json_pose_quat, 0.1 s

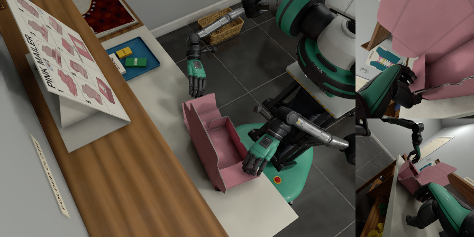R 408 -292 847, 39 34 -85, 18 88 44, 52, tips 15 13 124, 21 80 125, 4 80 125, -12 80 122, -27 83 109. L 428 113 882, 25 27 -93, -95 -14 -29, 40, tips 14 -22 124, 20 -80 125, 4 -73 125, -13 -71 122, -28 -73 109. Base. Camera 876 307 1884, -27 -43 -86, -86 52 1
{"right": {"position": [0.408, -0.292, 0.847], "rotation": [0.176, 0.130, 0.954, 0.204], "gripper": 0.052, "thumb": [0.015, 0.013, 0.124], "index": [0.021, 0.080, 0.125], "middle": [0.004, 0.080, 0.125], "ring": [-0.012, 0.080, 0.122], "little": [-0.027, 0.083, 0.109]}, "left": {"position": [0.428, 0.113, 0.882], "rotation": [0.186, -0.756, 0.628, -0.009], "gripper": 0.040, "thumb": [0.014, -0.022, 0.124], "index": [0.020, -0.080, 0.125], "middle": [0.004, -0.073, 0.125], "ring": [-0.013, -0.071, 0.122], "little": [-0.028, -0.073, 0.109]}, "base": [0.000, 0.000, 0.000]}

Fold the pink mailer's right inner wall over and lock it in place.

{"right": {"position": [0.409, -0.292, 0.846], "rotation": [0.176, 0.131, 0.954, 0.203], "thumb": [0.015, 0.014, 0.124], "middle": [0.004, 0.080, 0.126], "ring": [-0.013, 0.081, 0.121], "little": [-0.027, 0.082, 0.109]}, "left": {"position": [0.429, 0.113, 0.876], "rotation": [0.180, -0.756, 0.630, -0.003], "gripper": 0.038, "thumb": [0.015, -0.023, 0.124], "index": [0.021, -0.080, 0.125], "middle": [0.004, -0.072, 0.125], "ring": [-0.013, -0.072, 0.122], "little": [-0.027, -0.072, 0.109]}}
